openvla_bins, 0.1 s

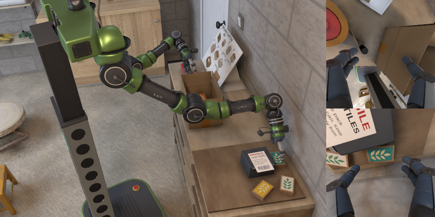R 528 185 1486, 25 76 60, 0 -62 79, 96, tips 0 -57 145, 12 56 147, -12 56 147. L 176 -216 1955, 34 92 21, 27 12 -95, 99, tips 0 59 145, 12 -58 146, -12 -58 147. Base. Camera 1193, -8 -79 -61

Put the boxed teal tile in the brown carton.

129 137 135 128 129 129 187 128 128 128 128 128 128 128 128 128 128 128 128 128 128 128 201 128 128 128 128 128 128 128 128 128 128 128 128
